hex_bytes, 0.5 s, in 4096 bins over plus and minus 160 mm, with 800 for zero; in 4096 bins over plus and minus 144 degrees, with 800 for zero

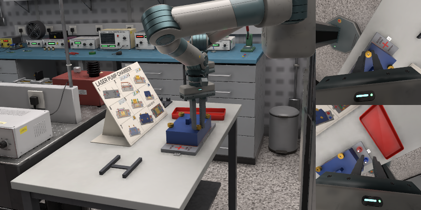R 165 511 1708, 0 100 0, 85 0 52, 33. L 128 543 1460, 0 100 -1, -93 0 -36, 24. Base. Camera 633, -2 29 96, 100 5 0

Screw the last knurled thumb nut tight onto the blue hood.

800800800800800800BD67FA8058018057F7893E3A800800800
